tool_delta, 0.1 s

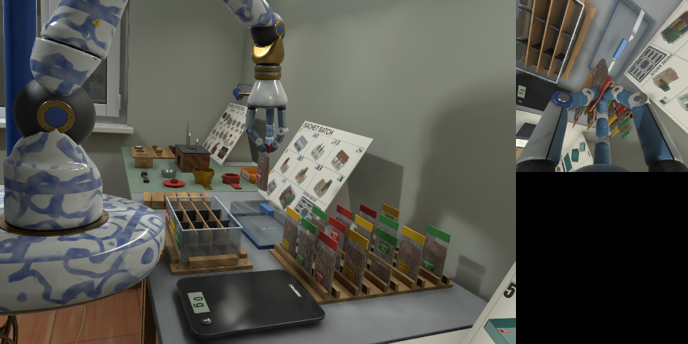R 35 131 886, 10 99 5, 93 -11 35, 4, tips 0 -12 146, 8 5 145, -8 5 145. Base. Camera 367, 2 21 98, 100 -9 0

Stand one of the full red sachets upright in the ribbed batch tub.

R527458496506500500499t500500500i499499500m500499500
